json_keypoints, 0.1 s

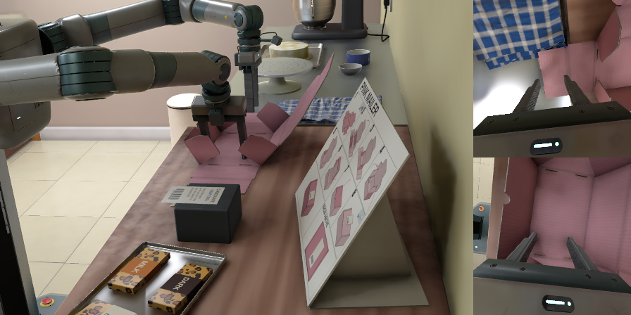R 648 22 18, 0 32 -95, 100 0 0, 79. L 654 339 43, 1 -7 -100, 2 -100 7, 62. Base. Camera 1028 -1434 619, -22 90 -38, 98 21 -6
{"right": {"points": [647.9, -15.9, 131.4, 598.2, 22.2, 17.7, 697.5, 22.5, 17.7]}, "left": {"points": [653.0, 348.3, 162.3, 654.8, 298.3, 45.7, 653.2, 380.4, 39.5]}, "base": [0.0, 0.0, 0.000]}

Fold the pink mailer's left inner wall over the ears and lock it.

{"right": {"points": [648.5, -17.1, 109.1, 598.2, 19.3, -5.0, 697.6, 20.5, -5.1]}, "left": {"points": [653.9, 348.0, 160.4, 654.4, 298.0, 43.8, 652.9, 380.2, 37.7]}, "base": [-0.1, -0.1, 0.001]}
